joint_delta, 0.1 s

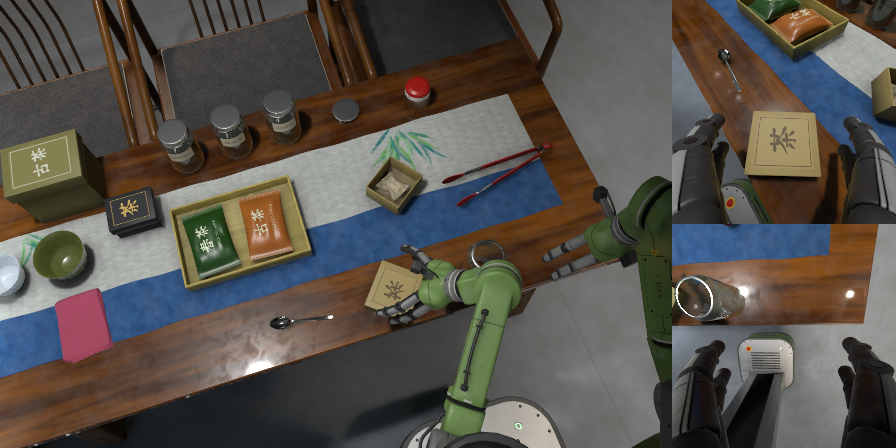R joints 6 -51 92 80 116 159 -163, 386 -208 187, 8 8 -99, 0 -100 -8, 126, tips 18 -74 147, 18 74 147, -18 74 147, -18 -74 147. L joints -35 -17 39 84 94 122 -55, 472 131 79, 43 54 -73, 78 -62 0, 126, tips 18 74 146, 18 -74 146, -18 -74 147, -18 74 146. Torso joints 686. Camera 139 299 1275, 39 -6 -92, -29 -96 -6

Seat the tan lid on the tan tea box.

L523510463494546439543500t500500500m500501500r500500500
